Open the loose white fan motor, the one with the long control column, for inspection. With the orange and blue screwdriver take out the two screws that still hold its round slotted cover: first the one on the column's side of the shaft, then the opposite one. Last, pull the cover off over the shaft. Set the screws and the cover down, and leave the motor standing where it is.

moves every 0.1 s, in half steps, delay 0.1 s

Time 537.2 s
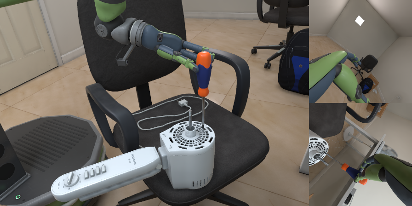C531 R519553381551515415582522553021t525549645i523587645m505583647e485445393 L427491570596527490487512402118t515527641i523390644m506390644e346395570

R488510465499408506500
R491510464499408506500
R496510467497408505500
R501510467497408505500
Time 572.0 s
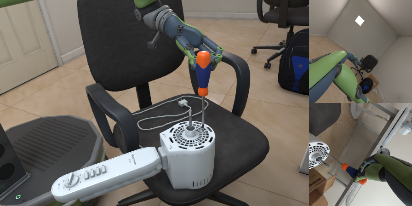C531 R519552383501518402597523505020t527549645i524587645m506582647e489446400 L428491570596527490487512402118t515527641i523390644m506390644e346395570

R489510499502476501500
R487512498501470503500e493504488
R483514494501460503500
R480514486501444503500
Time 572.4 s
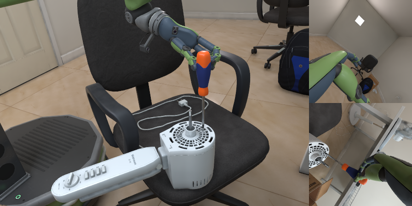C531 R519553383514518403596523517021t526549645i523587645m505582647e489446399 L427491570596527490487512402118t515527641i523390644m506390644e346395570

R477512478501428503500e481490471
R477512473500418504500e476490464
R477510469500412504500e473488460
R480510468500410504500e474494463
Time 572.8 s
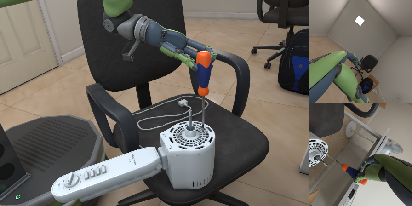C531 R519553381545516412585522548021t525549645i523587645m505583647e486444395 L427492570596527490487512402118t515527641i523390644m506390644e346395570

R484510465500408504500e476494466
R490510466499408506500e477502469
R493510465499408506500
R497510465497408505500
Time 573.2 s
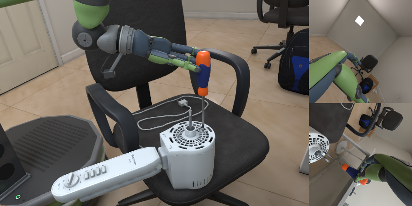C531 R520553378580516443554522582021t525549645i523587645m505583647e482443389 L427491570596527490487512402118t515527641i523390644m506390644e346395570

R499512466497408505500
R503512466496408505500
R506512470496408505500
R512512470496408505500
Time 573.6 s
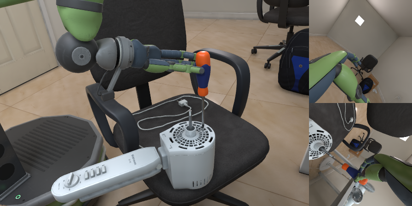C531 R522553375598516487509522597021t525549645i523587645m505582647e480447386 L427491570596527490487512402118t515527641i523390644m506390644e346395570

R514512476496414505500
R511512483496436505500
hold
hold
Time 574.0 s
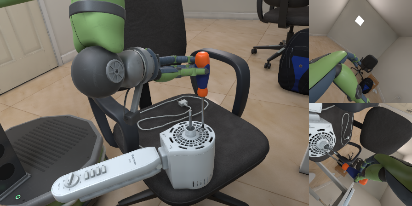C531 R524553373594516531466522591021t525549645i522587645m505582647e479456384 L427491570596527490487512402118t515527641i523390644m506390644e346395570

hold
hold
hold
R497508501496504500500
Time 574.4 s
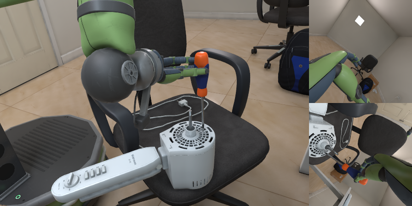C531 R524553373591517538459522589021t525549645i522587645m504582647e478458384 L427491570596527490487512402118t515527641i523390644m506390644e346395570

R498504504496508500500
R500500504496512500500
R501496507496514500500
R499490506496512500500
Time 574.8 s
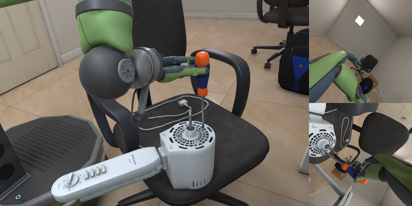C531 R524552374592517534463522590020t526549645i523587645m505582647e479456384 L428491570596527490487512402118t515527641i523390644m506390644e346395570

R498484504497512501500
R493484505497528501500
R488486510500548500500
R484490519500572500500
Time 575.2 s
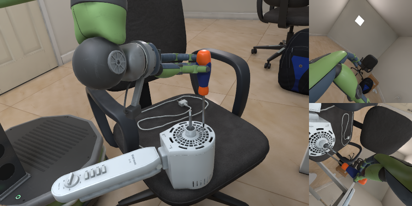C531 R524551374595518524472523593020t527549645i524587645m506582647e480452385 L428491569596527490487512402118t515527641i523390644m506390644e346395570

R481494524500588500500
R481496529500600500500
R483498534500606500500
R485498535500606500500e510470520
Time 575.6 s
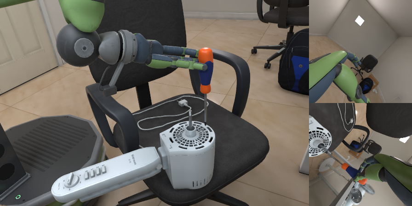C531 R523550375596517477519523595020t527549645i524587645m506582647e480442387 L427491570596527490487512402118t515527641i523390644m506390644e346395570

R490500535499604502500e511484519
R493500532501600503500e515494523
R498500532501598503500e523506531
R503500530502592501500
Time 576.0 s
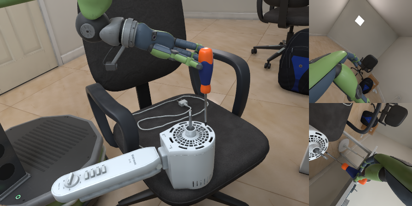C531 R520550378568518429567524570020t527549645i524587645m506582647e482438390 L428491570596527490487512402118t515527641i523390644m506390644e346395570

R507502528500586500500
R504504520500564500500
R499506511500534500500
R497506501500510500500
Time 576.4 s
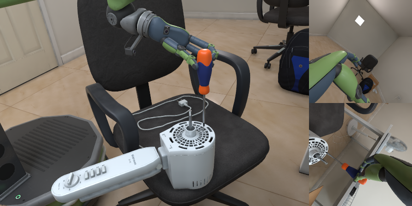C531 R519551381532518407590524536020t527549645i524587645m506582647e486441396 L428491570596527490487512402118t515527641i523390644m506390644e346395570

R496506498501496498500
R497506496501494498500
R496504498
R496502498
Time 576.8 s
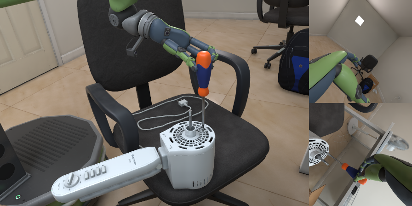C531 R519552381532518407590524536020t527549645i524587645m506582647e487442397 L427491570596527490487512402118t515527641i523390644m506390644e346395570

hold
hold
R496502500500496500500
R494504499500492500500e495506491
R492506498500486500500
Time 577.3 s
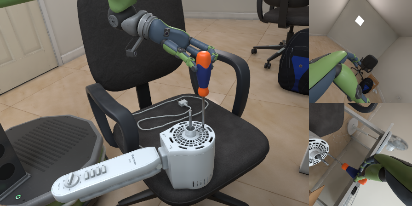C531 R519552381533518407590523536020t527549645i524587645m506582647e487442397 L428491570596527490487512402118t515527641i523390644m506390644e346395570

R492508498500484500500
R492508498501480503500
R492510498501480503500
R489512495501472503500
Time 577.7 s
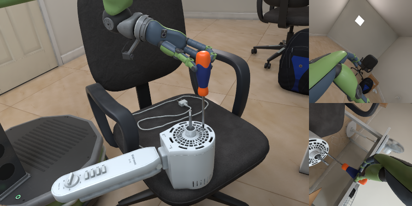C531 R519552381540517410587523543021t526549645i523587645m505582647e486443396 L427491570596527490487512402118t515527641i523390644m506390644e346395570

R487512491501466503500
R486512487501458503500e486500478
R486510482500452504500
R488510479500450504500
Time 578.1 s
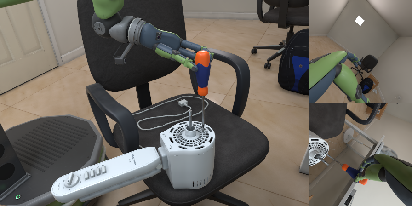C531 R519553380555517418579522557021t525549645i523586645m505582647e485443394 L427492570596527490487512402118t515527641i523390644m506390644e346395570

R490510480500452504500
R492510485500464504500
hold
hold
